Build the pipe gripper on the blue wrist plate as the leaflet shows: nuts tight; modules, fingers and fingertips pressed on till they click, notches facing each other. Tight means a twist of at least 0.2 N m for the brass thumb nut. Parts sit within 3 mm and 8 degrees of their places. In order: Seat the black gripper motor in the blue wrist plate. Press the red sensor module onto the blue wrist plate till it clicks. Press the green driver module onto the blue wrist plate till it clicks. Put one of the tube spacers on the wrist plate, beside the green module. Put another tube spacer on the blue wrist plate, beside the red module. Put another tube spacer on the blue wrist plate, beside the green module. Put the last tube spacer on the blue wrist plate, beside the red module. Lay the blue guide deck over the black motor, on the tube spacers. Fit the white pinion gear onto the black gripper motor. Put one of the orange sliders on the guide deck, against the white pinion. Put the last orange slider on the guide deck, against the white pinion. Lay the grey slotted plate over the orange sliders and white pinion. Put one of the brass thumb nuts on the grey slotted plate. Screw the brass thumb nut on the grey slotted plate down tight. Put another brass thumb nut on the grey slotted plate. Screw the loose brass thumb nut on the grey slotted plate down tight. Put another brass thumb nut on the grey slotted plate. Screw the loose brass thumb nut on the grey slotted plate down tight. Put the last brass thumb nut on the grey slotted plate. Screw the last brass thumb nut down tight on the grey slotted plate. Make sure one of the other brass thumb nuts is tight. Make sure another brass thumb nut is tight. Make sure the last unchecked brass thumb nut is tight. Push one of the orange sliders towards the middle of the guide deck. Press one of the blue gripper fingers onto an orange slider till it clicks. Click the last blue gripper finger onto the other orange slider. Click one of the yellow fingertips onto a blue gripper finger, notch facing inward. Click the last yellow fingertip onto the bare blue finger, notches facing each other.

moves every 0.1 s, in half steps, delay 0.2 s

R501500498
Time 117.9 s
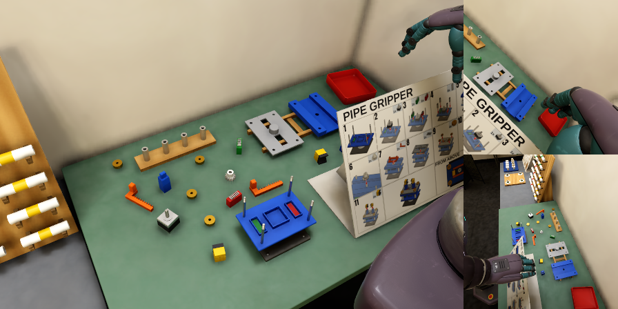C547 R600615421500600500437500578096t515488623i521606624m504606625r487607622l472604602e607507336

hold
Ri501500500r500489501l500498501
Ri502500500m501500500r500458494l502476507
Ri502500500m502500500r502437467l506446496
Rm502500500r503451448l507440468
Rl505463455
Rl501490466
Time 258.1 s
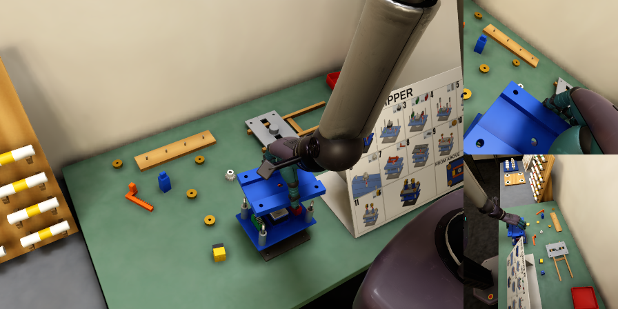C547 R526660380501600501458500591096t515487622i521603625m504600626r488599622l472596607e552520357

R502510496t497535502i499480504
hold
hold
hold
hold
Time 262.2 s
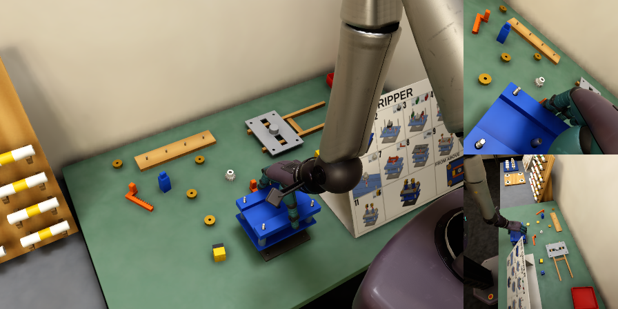C547 R526675380499600498448501586096t515483621i521603625m504599626r488599623l472597606e548538376

Rt499499499i501513492m500506497r500507497
Rt499502500i501500499
Rt500503501i500496502
Rr500501500
R503488499
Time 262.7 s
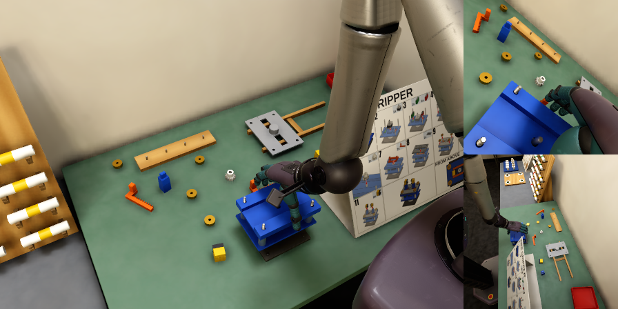C547 R526676379499600498448501586096t515481620i521616618m504611623r488611619l472609599e548538376

R503470499
R503456499
R501448498
R501456498
hold
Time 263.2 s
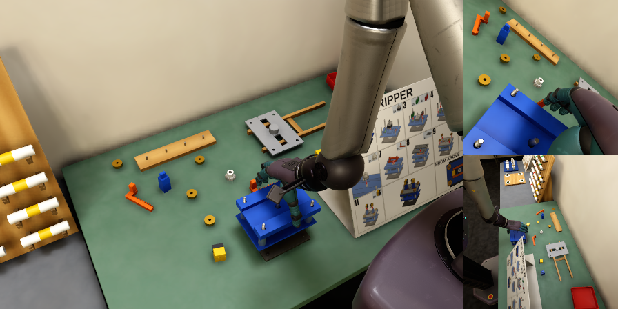C547 R526672379499600498448501586096t515483620i521611621m504611623r488612619l472609599e549534373

hold
hold
hold
hold
hold
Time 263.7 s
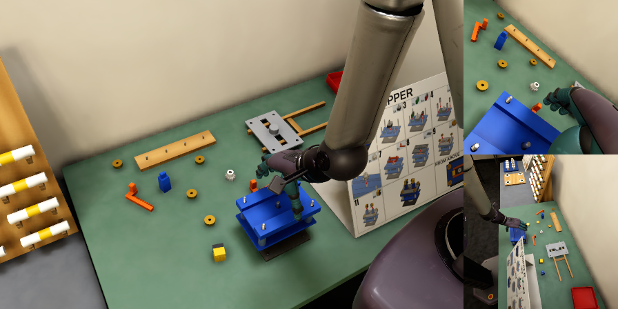C547 R526667379499600498448501586096t515483620i521611621m504611623r488612619l472609599e552529369

Rt500501500i499499501m500492501r500497500
Rt500502501i497497502m500463495r500475502l501490505
Rt500504502i496495502m501442475r501440484l503459507
Rt500505503i496495502m502448460r502436458l506435484
Rt500503502m503473460r502460452l506446458
Rm501491477r501490468l503475459
Rr501499486l500497478
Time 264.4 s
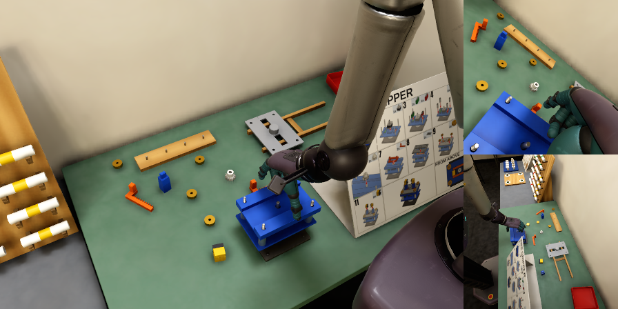C547 R526667379499600498448501586079t515486622i517607623m505552598r489551602l476563604e552528369

Rm500499497l501500495
R500496504t500512502i500494502r500500496l501501496
R493484515500504500500t500517502i500489502r500500498
R481476533500508500500t500514501i500488501
R462482560500514500500t499509500i499489500l500500499
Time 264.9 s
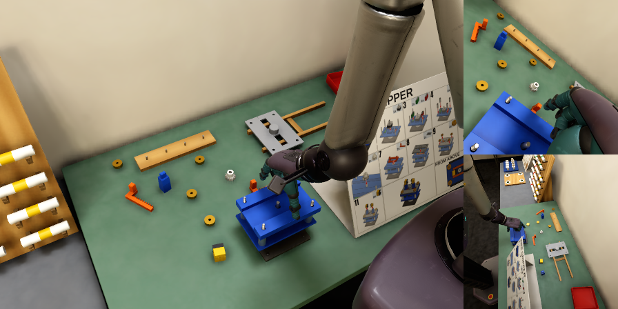C547 R526667379499600498448501586068t515491624i516604624m506543575r490540567l479539562e552528369

R444496587501518498500t499509499i499490499
R432518603503522499500t500511500i500489500
R429534609503524499500t500511500i500489500
R430550607503524499500t500510500i500488500
R435562602503524499500t500509500i500488500
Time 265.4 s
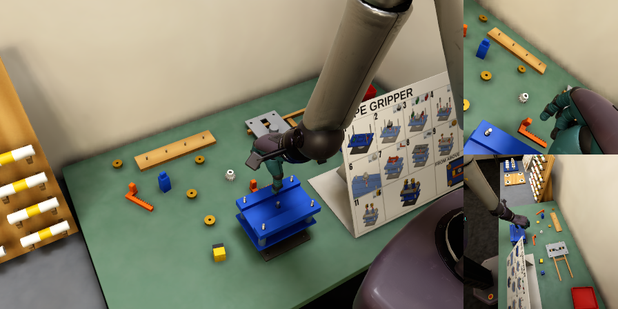C547 R518665392499600498456501590037t515511625i515584625m506543574r490540566l479539560e549527365

R437572597503522499500t500507500i500495500e424588523
R442576590502522501500t500503500i500496500e427592520
R456572570502518501500t500502499i500495499e440586517
R470562548502514501500t501510497i501487497m500500498r500501498l500500498e453572512
R485540524t500501500i500499500m500501500r500501500l500499500
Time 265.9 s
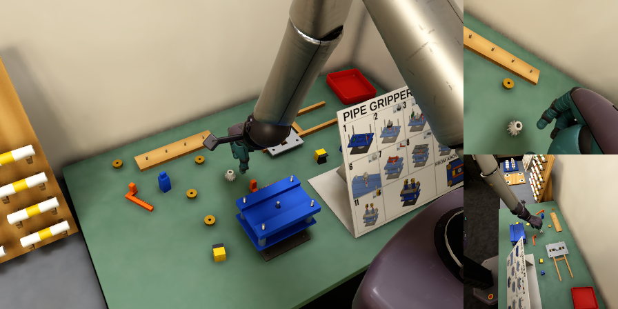C547 R505678412500600499471501596018t515524625i515571626m506543574r490540566l479539560e535542369

Rr500500501
Ri499506501m500500501l500500501
hold
R503500499
hold
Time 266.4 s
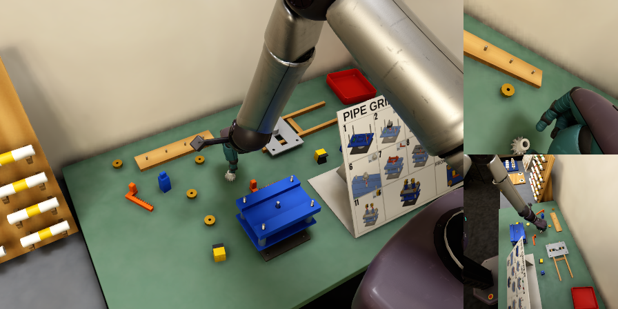C547 R501686418500600500477500597015t515526624i515568625m506544574r490540566l478539560e529551370

R503502499
R503514499
R503526499t500502500
R503538499t501506499i501496499m500500499r500500499l501500499
R502542501t500501500i500501500m500501500l501500500
R502536501t500504499i500497500m500500499l500500499
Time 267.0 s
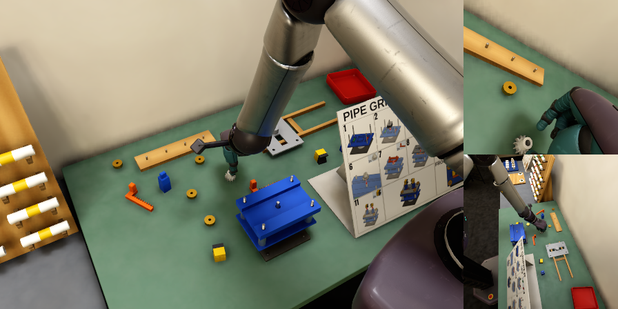C547 R501689418500600500477500597015t515526624i515569625m506543574r490540566l478539560e529552371

R503528499501500498500t501507498i501494499m500500497r500500497l500500498
R503516499t501507498l501500497
Rt499495501i499502501m500500502r500500501l500500501
Rt499492502m500500502l500500502
Rt499496501i499502500m500500502
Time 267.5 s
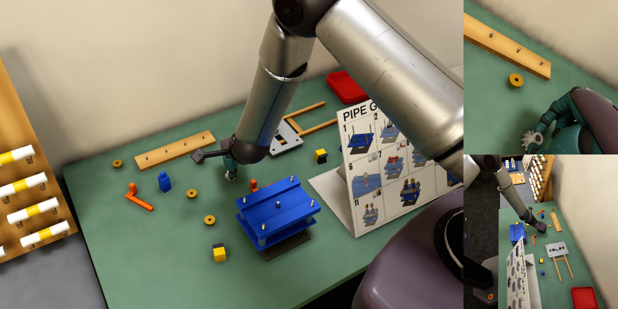C547 R501695418501600500477500597004t516534623i516563624m506544571r490540563l479539557e527558373

Rt501506499i501494499m500500499r500500499l500500499
Rt500506500i500495500m500500501r500500501l500500501
Ri500498501r500500501l500500501
Rt500502501i500497501
Rt500503500i501495500
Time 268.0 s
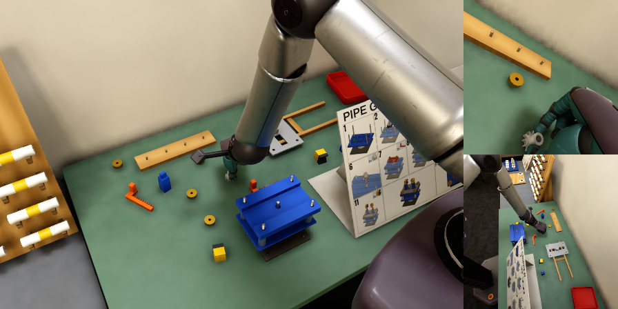C547 R501695418501600500477500597005t515533624i516562625m507543573r490540566l478539559e527559373

Rt500504500i501493500
Rt500503499i500496499
Rt501508497i501492497m500500498r500500498l501500498
Rt501510496i501491496m500500497r500500497
Rt501511497i501491497m500500497r500500497l501501497
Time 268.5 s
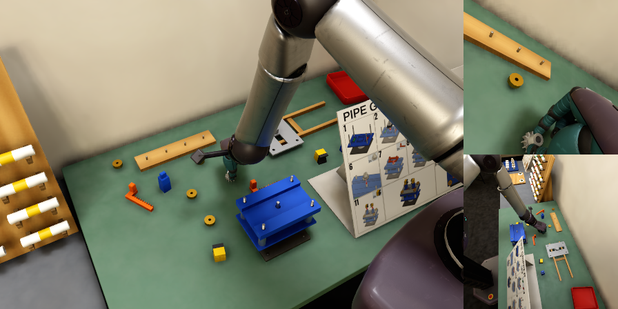C547 R501695418501600500477500597003t515533625i516560627m507543574r490540566l478539560e527559373

Rt501510498m500500497r500500497
Rt501509498i502490497m500500497r500500497l501500497
Rm500500497r500500497l500500498
hold
Rm500500497r500500497l500500498
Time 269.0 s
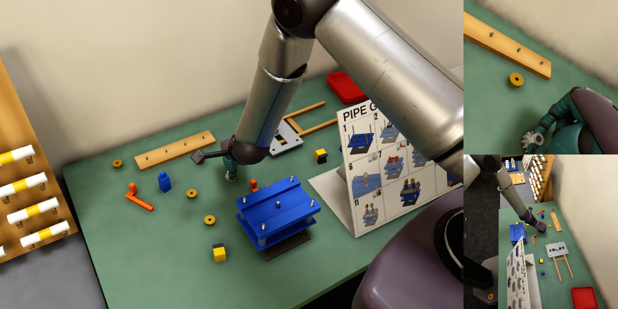C547 R501695418501600500477500597002t515534624i516560626m507544569r490540561l479540555e527559373

hold
R503494499m500500497r500501497l500501498
R503478497499502502500
R508456493499506502500i501490497m500501497l500501498
R517430477502514501500r499501499
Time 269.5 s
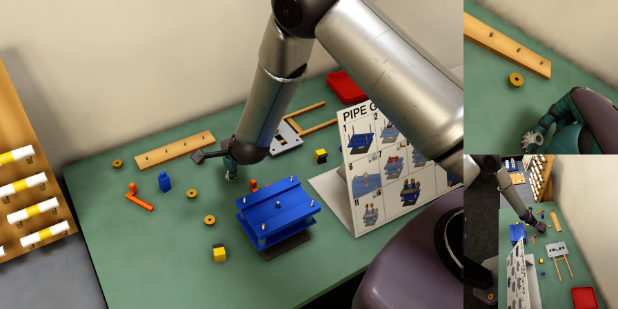C547 R501695418501600500477500597002t515534624i516560626m507544565r491541558l479540553e527559373

R530412458500522500500
R540404439500528500500
R551404424500532500500r500502499l500501500
R558410414500534500500e523410425
R563416408500534500500
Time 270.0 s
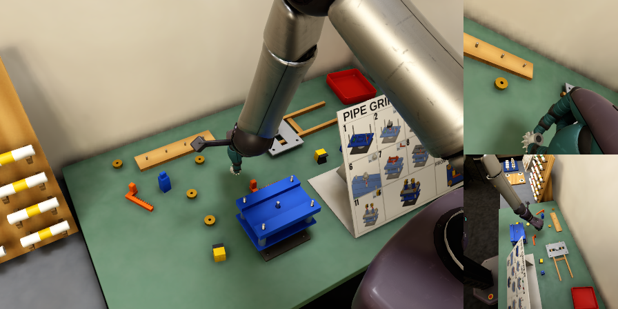C547 R505680411500600500489500599003t515534624i516560626m507545563r490542556l478541551e528547365

R567426403498534499500
R570434398498534499500
R572446394498534499500
R571458396498534499500
R561476413498528499500
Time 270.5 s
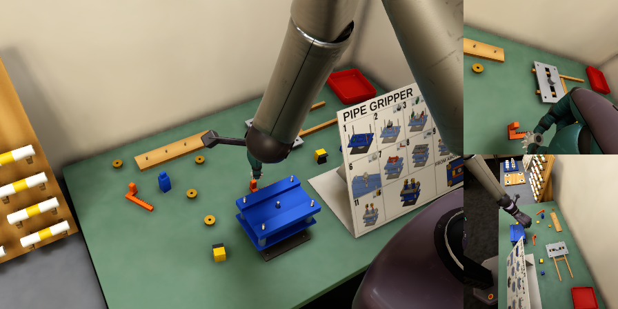C547 R517665393499600500512500599003t515534624i516560626m507545563r490543556l478542551e533530351

R546492435500520500500
R528502462500512500500
hold
hold
hold
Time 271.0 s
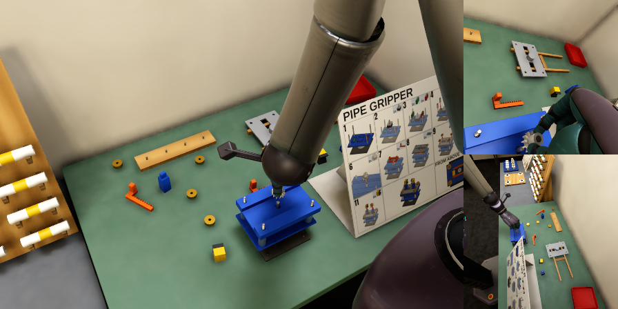C547 R526661379499600501527500596003t515534624i516560626m507545563r490543556l478542551e537523343

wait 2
R503500499502502496500
R501504498502506495500
R499510497503506493500
R501514498
R501514498
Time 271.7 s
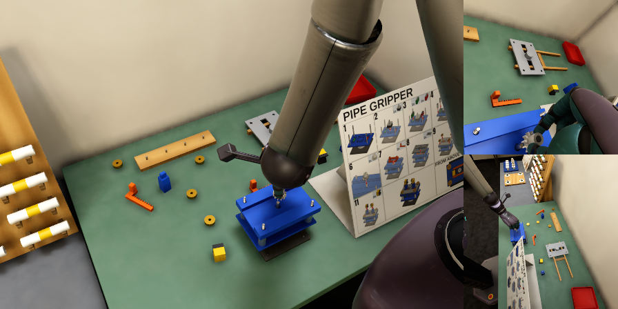C547 R526662379501600501529499596003t515534624i516560626m507545563r490543556l478542551e536524343

R503514499
R504514500
R504514500
R502514501
R503514499
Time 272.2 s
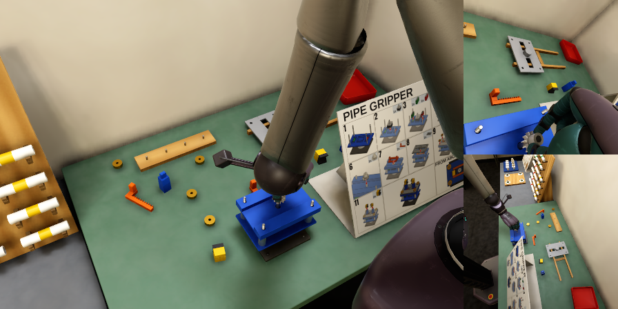C547 R526665378503600502531497595003t515534624i516560626m507545563r490543556l478542551e533527344

R503516499
R503516499
R502514501
R502514501
R503514499
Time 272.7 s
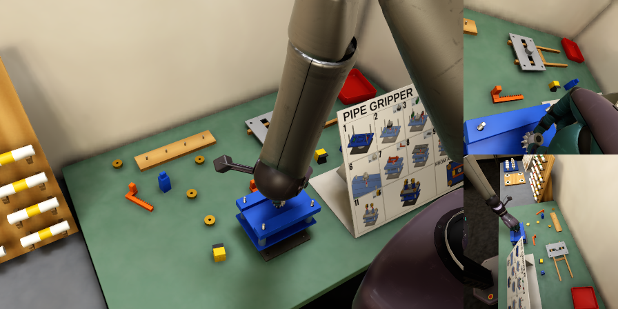C547 R526668378503600502531497595003t515534624i516560626m507545563r490543556l478542551e530530345

R503512499
R503510499
R503508499
R503506499
hold
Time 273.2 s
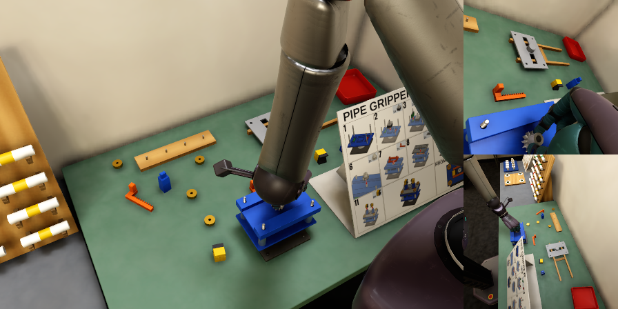C547 R526670378503600502531497595003t515534624i516560626m507545563r490543556l478542551e528532346

Rt502510497
hold
hold
Rt501506498i501493498
Rt500502500i500498500
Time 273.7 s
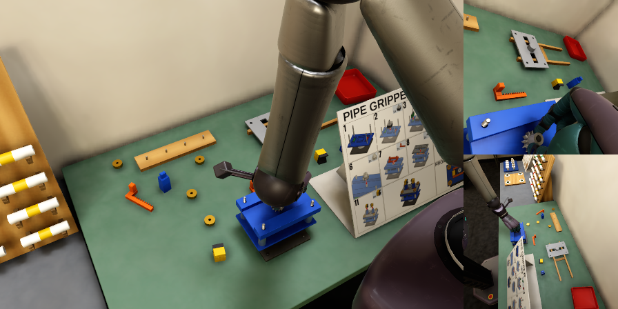C547 R526671378503600502531497595003t515535624i516560626m507545563r490543556l478542551e527533346

Rt500499500i500501500
Rt500497500i500503500
Rt500495500i499505500m500500501
Rt500493500i499506499m500500502r500499502l500500503
Rt500496500i500503499m500499507r500498506l501498505
Rm500499504r500499504l501497504
R504496502m499499507r500498506l501498504
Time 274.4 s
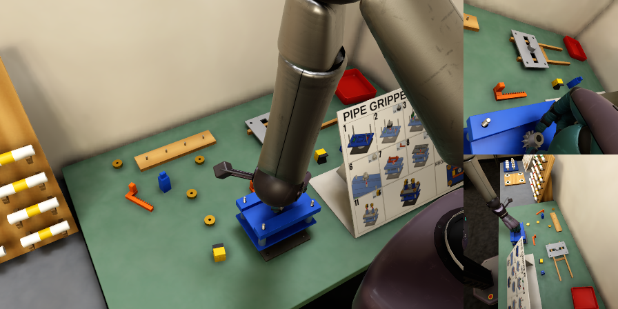C547 R526671378503600502531497595012t515528625i515566626m507545564r490542557l478542553e527533346

R503484503500498500500m499500505r500499505l500499504
R499470513499492502500t500499500i500501500m500500505l500500503
R490462537499478502500r500500502
R480462564499462502500
R471476590499446502500
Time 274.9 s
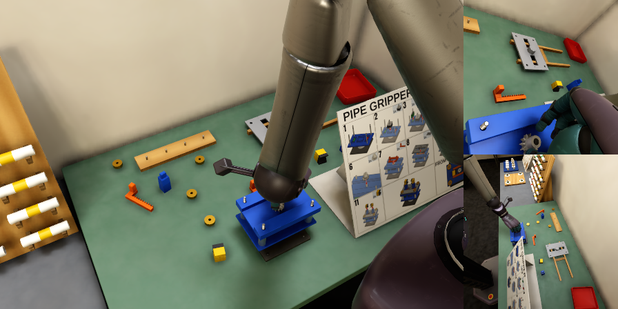C547 R526669379503600502529498596013t515527624i516567625m506543573r490540565l478539559e529531346

R464494604499438502500
R465522607497434501500
R468546602497432501500
R474572587497432503500
R481586568498436504500
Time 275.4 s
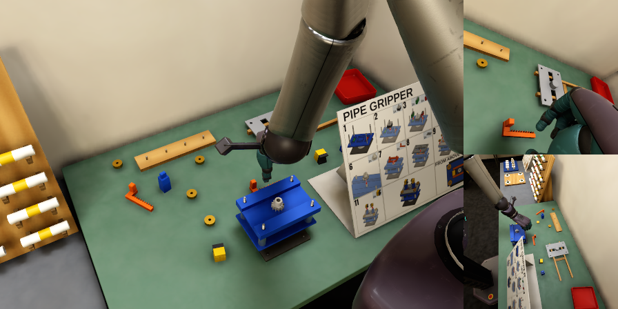C547 R519667397502600501492499600014t515527624i516568625m507543574r490540566l478539559e535529352

R487586543498448505500
R492574523498462504500
R496548509498476504500
hold
hold
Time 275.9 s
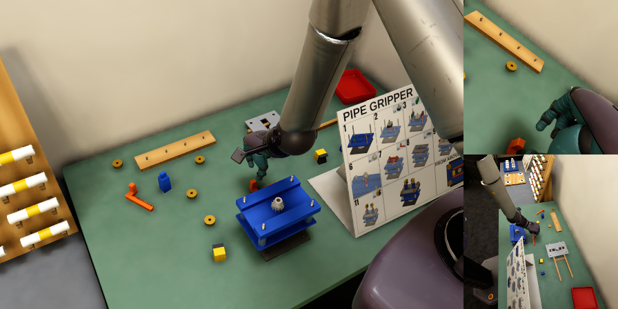C547 R516681408501600500458501591014t515527624i516568625m507543574r490540566l478539559e542543375

hold
hold
R501502498
R501514498
R501526498502500501500t500502500i499497500
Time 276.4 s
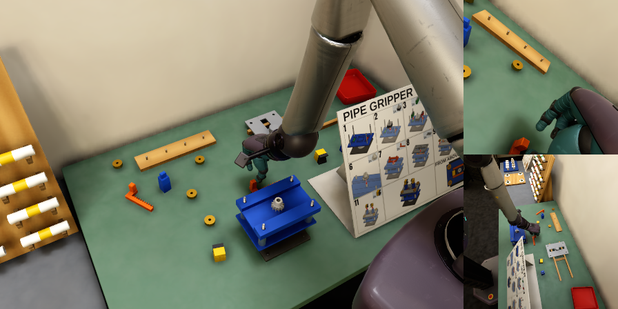C547 R515684409500600500453501588014t515527624i516568625m507543574r490540566l478539559e543546379

R501538498t500505499i500497499
R501542498t500502500i500498500
R501538498t500504499i500497499
R501530498t500499500i500500501
Rt500503500i500498500
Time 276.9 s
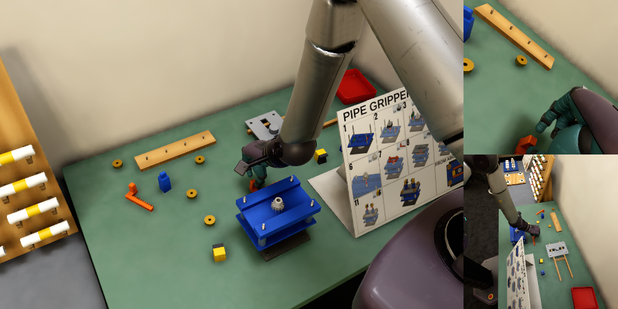C547 R515690409500600500453500588010t515530624i515565625m507543574r490540566l478539559e542551381

Rt500498500i500502500
Rt500498500i499500500
R503500499t500503500i500497500
Rt500503500
Rt500504500i501495500
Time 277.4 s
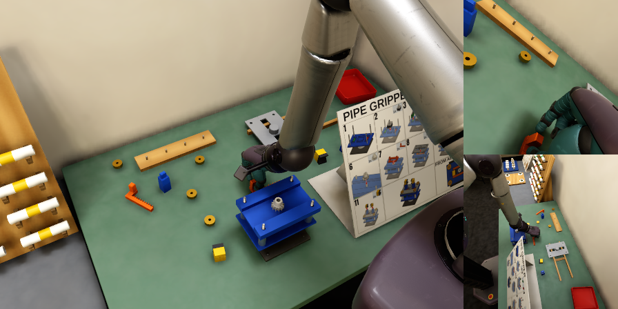C547 R515693409500600500453500588010t515529624i515565625m507543574r490540566l478539559e541554383

Rt500503500i500496500
Ri500496500
Rt500503500i500496500
Rt500501499i500498499
Rt500505498i501494498m500500498r500500499l501500499
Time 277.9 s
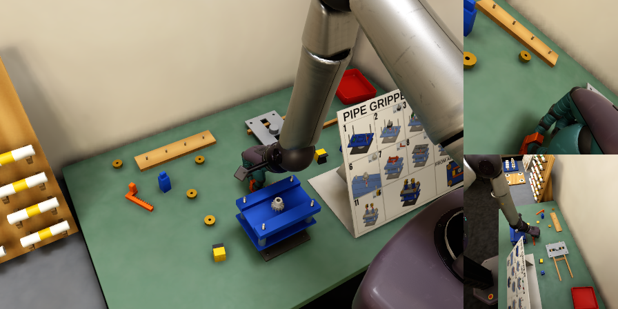C547 R515693409500600500453500588002t515534624i516559626m507543574r490540566l478539559e541555383

Rt501508497i502493497m500500497r500500497l501500497
Rt501508498i501493498m500500497
Rm500500497r500500497l501500497
Rm500500497r500500497
Rm500500497l500500498
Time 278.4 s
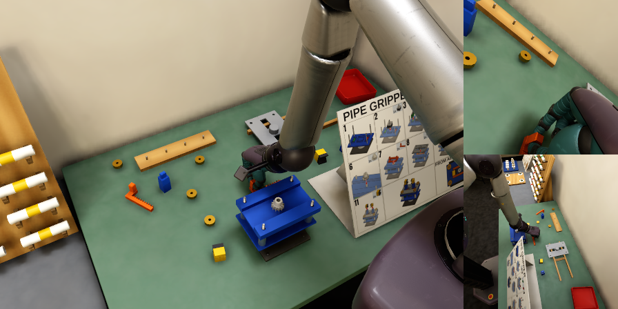C547 R515693409500600500453500588001t515535623i516558625m507544571r490540563l479539557e541555383

Rm500500497r500500497l500500498
hold
R503496499m500500497r500501497l500501498
R503478499
R503454499m500500497
R500418500m500501498r499501499l500501499
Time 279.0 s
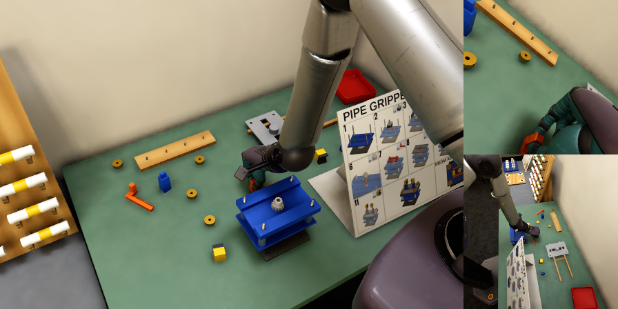C547 R515693409500600500453500588001t515535624i516558625m507544566r490541558l479540553e541554383

R501388498
R502368490
R505360478m500500499r500501499l500501499
R509370451
R510386423
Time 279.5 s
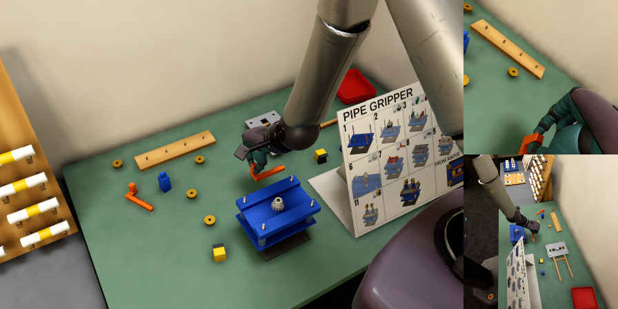C547 R515675408500600500453499588001t515535624i516558625m507545563r490542557l478541551e545540375

R514416395
R516446376
R518484368498498499500e493472438
R517516369e473500468
R514542399
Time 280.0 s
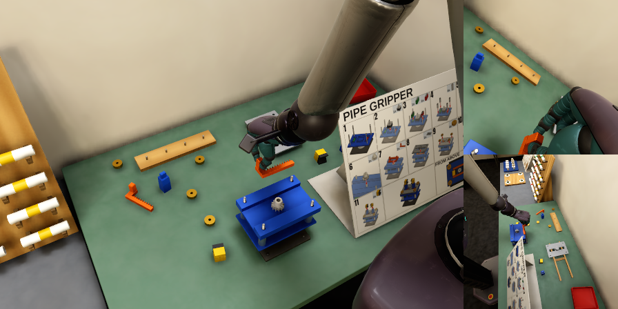C547 R517657391500600501453499588001t515535624i516558625m507545563r490542556l478542551e550521355

R511554432
R507544466
hold
hold
hold
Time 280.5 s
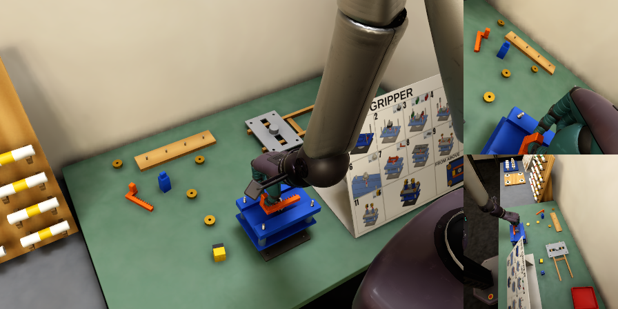C547 R519664375500600500452500588001t515535624i516558625m507545563r490542556l478542551e542524353

hold
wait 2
R500502500504500500500
R499506502510502498500
R499512502
R500514500
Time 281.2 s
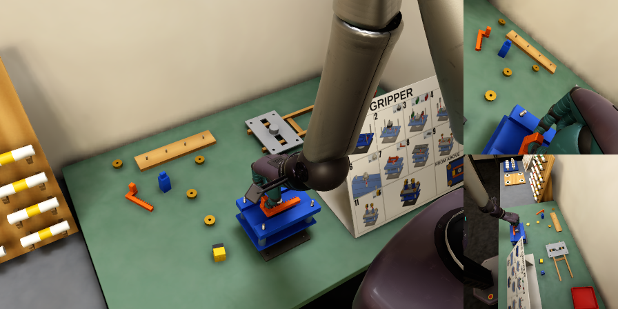C547 R519665374500600501452499588001t515535624i516558625m507545563r490542556l478542551e541526354

R503512499503500499500
R503510497
R503510497
R503510499
R503510499
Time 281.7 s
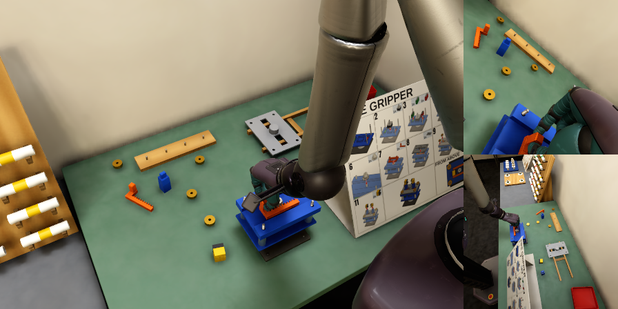C547 R518667375501600504453497588001t515535624i516558625m507545563r490542556l478542551e537529354

R504510500
R503508499
R502506501
hold
hold
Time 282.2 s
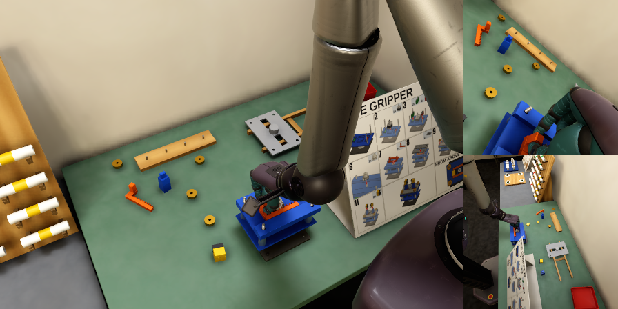C547 R518669374501600504453497588001t515535624i516558625m507545563r490542556l478542551e535531356

R504500500
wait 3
R503500499
Rt501503499i501496499
Rt500499500i500499500
Rt500498500i500502500
Rt500496500i499504500
hold
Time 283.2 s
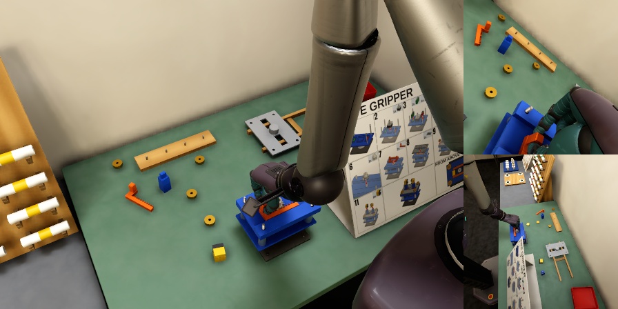C547 R518670374501600504453497588002t515534624i516558625m507545563r490542556l478542551e535532356

Rt500498500i499504500m500500502r500499502l500499501
Rt500499500r500497503
Rm500499507r500499506l501498505
R502490501t500499501m499499504r500500504l501499503
R502476501m499498505r500500503l501499506
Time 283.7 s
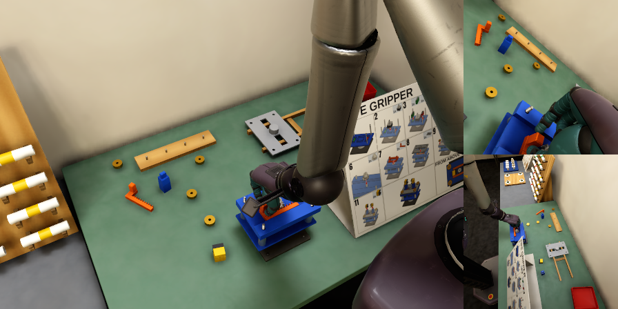C547 R518670374501600504453497588008t515531624i515564625m507545565r490540558l478541552e535532356

R489460506500496500500t500496500i500503500m500498504r500500502
R467446514500492500500r500500502l500499504
R438452525500486500500t500497500m500500502r500500502l500500502
R409470538499480502500m500501501r500500502
R387490546497478501500m500501501r500500502
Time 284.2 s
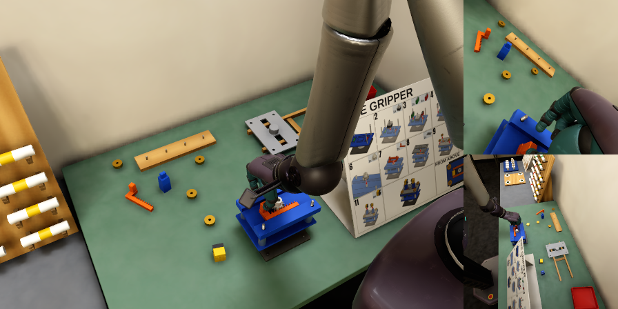C547 R516664376501600504451497587012t515527624i515567625m507542572r490540564l479539559e538527353

R378502553497476501500m500501501
R374510551497476501500m500501501
R374514551499476502500m499501501
R374520551499476502500
R376526552499476502500
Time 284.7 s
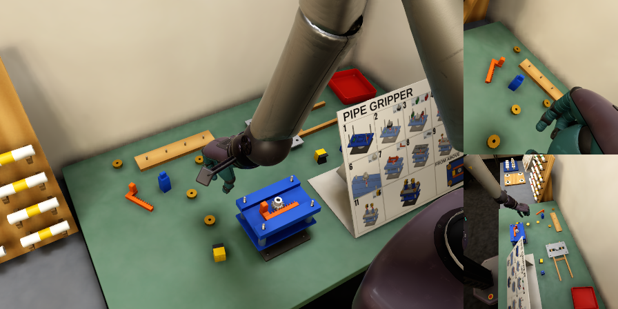C547 R493663385501600503438498578014t515526624i515567626m507543573r490540566l479539560e537527351

R379534551499476502500m500500501
R379540551497476501500
R381544550497476501500
R381548550497476501500
R382550548499476502500
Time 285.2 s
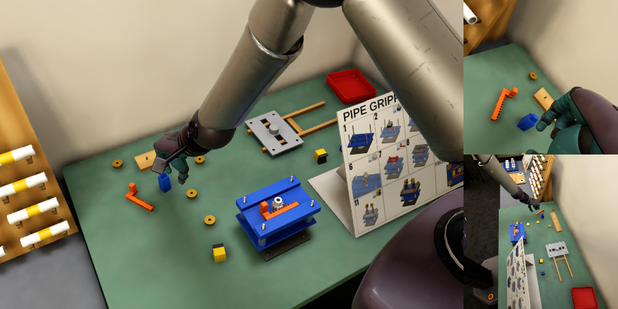C547 R468669395500600501426499567014t515526624i515568626m506543574r490540566l479539560e527538355

R385552547499476502500
R401552541499478502500
R424552532499484502500
R453542521499490502500
R478526510
